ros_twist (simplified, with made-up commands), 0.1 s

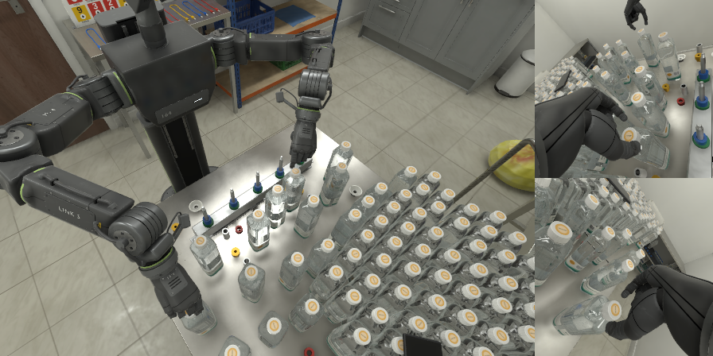R 659 -291 233, 2 -17 -99, 100 8 0, 26, tips 13 12 105, 13 66 105, 5 36 62, -8 34 55, -18 32 49. L 525 121 249, -10 -10 -99, -75 67 0, 21, tips 13 -16 105, 13 -63 106, 5 -36 62, -8 -34 55, -18 -33 50. Base. Camera 831 -242 823, -43 38 -82, 64 77 3

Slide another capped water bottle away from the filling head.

right_twist: {linear: {x: -0.179, y: 0.153, z: 0.014}, angular: {x: 0.00, y: 0.00, z: 0.00}}
right_gripper: {position: 0.026}
right_thumb: {thumb_x: 0.000, thumb_y: 0.000, thumb_z: 0.000}
right_index: {index_x: 0.000, index_y: 0.000, index_z: 0.000}
right_middle: {middle_x: 0.000, middle_y: 0.000, middle_z: 0.000}
right_ring: {ring_x: 0.000, ring_y: 0.000, ring_z: 0.000}
right_little: {little_x: 0.000, little_y: 0.000, little_z: 0.000}
left_twist: {linear: {x: -0.003, y: 0.002, z: 0.002}, angular: {x: 0.00, y: 0.00, z: 0.00}}
left_gripper: {position: 0.021}
left_thumb: {thumb_x: 0.000, thumb_y: 0.000, thumb_z: 0.000}
left_index: {index_x: 0.000, index_y: 0.000, index_z: 0.000}
left_middle: {middle_x: 0.000, middle_y: 0.000, middle_z: 0.000}
left_ring: {ring_x: 0.000, ring_y: 0.000, ring_z: 0.000}
left_little: {little_x: 0.000, little_y: 0.000, little_z: 0.000}
cmd_vel: {linear: {x: 0.000, y: 0.000}, angular: {z: 0.00}}
